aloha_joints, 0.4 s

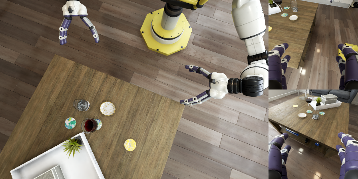R joints 19 60 21 130 -107 77 -87, 712 -529 646, 74 32 -59, 43 -90 6, 202, tips 29 -117 235, 29 116 235, -29 116 235, -29 -116 235. L joints 66 45 -27 101 101 -91 57, 759 268 636, 8 -73 -68, -99 -16 5, 202, tips 29 117 235, 29 -117 234, -29 -117 234, -29 117 234. Torso joints 176. Camera 1098 26 1592, -19 -8 -98, -35 94 -1
[1.147, 0.779, -0.468, 1.760, 1.760, -1.597, 0.989, 1.00, 0.029, 0.117, 0.235, 0.029, -0.117, 0.234, -0.029, -0.117, 0.234, -0.029, 0.117, 0.234, 0.330, 1.040, 0.364, 2.267, -1.866, 1.342, -1.516, 1.00, 0.029, -0.117, 0.235, 0.029, 0.116, 0.235, -0.029, 0.116, 0.235, -0.029, -0.116, 0.235, 0.176]

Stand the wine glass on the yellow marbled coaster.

[1.189, 0.781, -0.437, 1.795, 1.768, -1.613, 1.017, 1.00, 0.029, 0.117, 0.235, 0.029, -0.117, 0.234, -0.029, -0.117, 0.234, -0.029, 0.117, 0.234, 0.319, 1.091, 0.424, 2.289, -1.823, 1.306, -1.496, 1.00, 0.029, -0.117, 0.235, 0.029, 0.116, 0.235, -0.029, 0.116, 0.235, -0.029, -0.116, 0.235, 0.135]
